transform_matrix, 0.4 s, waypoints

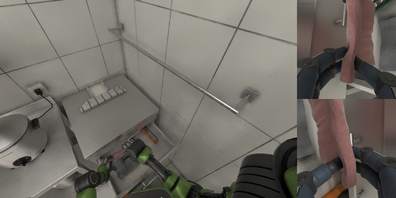R 431 103 209, 56 49 -66, 58 33 74, 0, tips 0 -7 142, 12 9 145, -12 9 145. L 373 204 209, 81 -12 -58, -58 -33 -75, 0, tips 0 9 146, 12 -6 147, -12 -6 148. Base. Head -8 48. Camera 109 -10 1049, 66 -9 -74, -14 -99 0
right matrix: -0.584 0.583 0.565 0.431 0.805 0.331 0.492 0.103 0.100 0.742 -0.662 0.209; gripper: 0.000; thumb: 0.000 -0.007 0.142; index: 0.012 0.009 0.145; middle: -0.012 0.009 0.145
left matrix: 0.102 -0.579 0.809 0.373 -0.936 -0.331 -0.119 0.204 0.337 -0.745 -0.576 0.209; gripper: 0.000; thumb: 0.000 0.009 0.146; index: 0.012 -0.006 0.147; middle: -0.012 -0.006 0.148
base: 0.000 0.000 0.000
head: -0.139 0.838

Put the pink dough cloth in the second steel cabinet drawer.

right matrix: -0.584 0.583 0.565 0.433 0.805 0.331 0.492 0.104 0.100 0.742 -0.662 0.161; thumb: 0.000 0.002 0.138; index: 0.012 -0.001 0.141; middle: -0.012 0.001 0.142
left matrix: 0.102 -0.579 0.809 0.376 -0.936 -0.331 -0.119 0.205 0.337 -0.745 -0.576 0.161; thumb: 0.000 -0.010 0.137; index: 0.012 0.009 0.140; middle: -0.012 0.009 0.141
head: -0.142 0.838
